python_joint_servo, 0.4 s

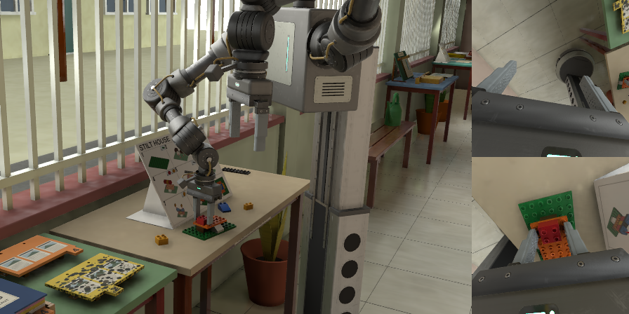R joints 54 21 -113 108 -65 -43 -33, 281 -152 50, 0 0 -100, 46 -89 0, 46. L joints -29 128 20 115 -63 24 138, 427 468 466, 0 0 -100, 0 -100 0, 110. Torso joints 926. Base. Camera 894 1481 725, -39 -88 -26, -92 39 4
right.servo_j([0.946, 0.365, -1.975, 1.892, -1.135, -0.751, -0.567])
right.gripper.move(0.046)
left.servo_j([-0.498, 2.239, 0.354, 2.011, -1.093, 0.415, 2.400])
left.gripper.move(0.110)
torso.move(0.926)
base.move(0.000, 0.000, 0.000)

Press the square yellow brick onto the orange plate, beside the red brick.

right.servo_j([1.014, 0.353, -1.935, 1.956, -1.241, -0.693, -0.411])
right.gripper.move(0.054)
left.servo_j([-0.500, 2.238, 0.354, 2.009, -1.092, 0.414, 2.399])
